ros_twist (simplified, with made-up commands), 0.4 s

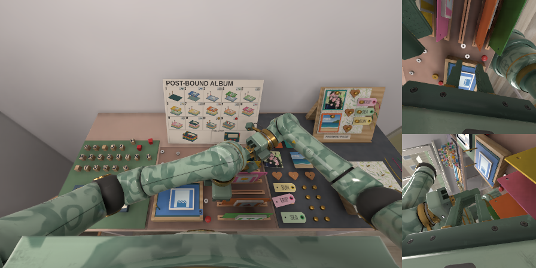R 343 -105 974, -47 81 -34, 17 -30 -94, 26. L 274 -53 932, 0 1 -100, -100 0 0, 28. Base. Head 0 54. Camera 107 0 1473, 58 0 -81, 0 -100 0

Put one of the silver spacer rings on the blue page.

right_twist: {linear: {x: -0.014, y: -0.016, z: -0.006}, angular: {x: 0.02, y: -0.13, z: 0.02}}
right_gripper: {position: 0.026}
left_twist: {linear: {x: -0.001, y: 0.024, z: -0.013}, angular: {x: 0.00, y: 0.00, z: 0.00}}
left_gripper: {position: 0.028}
cmd_vel: {linear: {x: 0.000, y: 0.000}, angular: {z: 0.000}}
head: {pan: 0.00, tilt: 0.00}
